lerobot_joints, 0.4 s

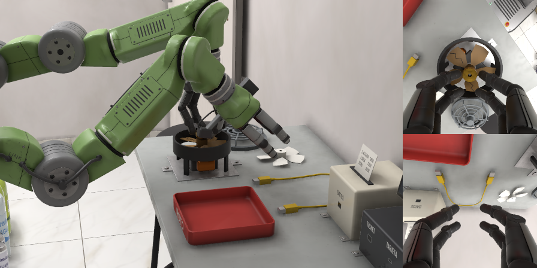R joints -4 14 32 88 36 -110 -55, 685 -151 121, 69 6 -73, -8 100 0, 36, tips 18 -26 147, 18 26 146, -18 26 146, -18 -26 147. L joints -17 29 63 17 125 141 94, 608 41 85, -1 0 -100, -67 74 0, 30, tips 18 23 146, 18 -23 146, -18 -18 145, -18 18 145. Torso joints 649. Base. Camera 211 -1291 609, 26 90 -36, 96 -28 0
{"right_j1.pos": -4.3, "right_j2.pos": 14.0, "right_j3.pos": 31.7, "right_j4.pos": 88.2, "right_j5.pos": 35.8, "right_j6.pos": -109.9, "right_j7.pos": -54.8, "right_grip.pos": 29, "right_thumb_x.pos": 18.4, "right_thumb_y.pos": -26.1, "right_thumb_z.pos": 146.6, "right_index_x.pos": 18.4, "right_index_y.pos": 26.2, "right_index_z.pos": 146.2, "right_middle_x.pos": -18.4, "right_middle_y.pos": 26.3, "right_middle_z.pos": 146.5, "right_ring_x.pos": -18.4, "right_ring_y.pos": -26.2, "right_ring_z.pos": 146.7, "left_j1.pos": -16.5, "left_j2.pos": 29.4, "left_j3.pos": 63.0, "left_j4.pos": 17.0, "left_j5.pos": 125.4, "left_j6.pos": 141.1, "left_j7.pos": 93.7, "left_grip.pos": 24, "left_thumb_x.pos": 18.4, "left_thumb_y.pos": 22.7, "left_thumb_z.pos": 146.3, "left_index_x.pos": 18.4, "left_index_y.pos": -23.2, "left_index_z.pos": 146.1, "left_middle_x.pos": -18.4, "left_middle_y.pos": -18.4, "left_middle_z.pos": 144.8, "left_ring_x.pos": -18.4, "left_ring_y.pos": 18.4, "left_ring_z.pos": 144.8, "t1.pos": 648.5, "forward.pos": 0.0, "left.pos": 0.0, "turn_left.pos": 0.0}

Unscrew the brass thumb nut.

{"right_j1.pos": -4.3, "right_j2.pos": 14.3, "right_j3.pos": 31.4, "right_j4.pos": 88.5, "right_j5.pos": 36.0, "right_j6.pos": -110.3, "right_j7.pos": -54.5, "right_grip.pos": 29, "right_thumb_x.pos": 18.4, "right_thumb_y.pos": -26.0, "right_thumb_z.pos": 146.6, "right_index_x.pos": 18.4, "right_index_y.pos": 26.9, "right_index_z.pos": 147.0, "right_middle_x.pos": -18.4, "right_middle_y.pos": 26.6, "right_middle_z.pos": 146.5, "right_ring_x.pos": -18.4, "right_ring_y.pos": -26.3, "right_ring_z.pos": 146.6, "left_j1.pos": -18.0, "left_j2.pos": 32.7, "left_j3.pos": 60.8, "left_j4.pos": 14.7, "left_j5.pos": 127.2, "left_j6.pos": 138.8, "left_j7.pos": 42.3, "left_grip.pos": 25, "left_thumb_x.pos": 18.4, "left_thumb_y.pos": 23.6, "left_thumb_z.pos": 146.7, "left_index_x.pos": 18.4, "left_index_y.pos": -23.0, "left_index_z.pos": 146.0, "left_middle_x.pos": -18.4, "left_middle_y.pos": -23.4, "left_middle_z.pos": 146.8, "left_ring_x.pos": -18.4, "left_ring_y.pos": 23.4, "left_ring_z.pos": 146.8, "t1.pos": 647.4, "forward.pos": -0.1, "left.pos": 0.0, "turn_left.pos": 0.0}
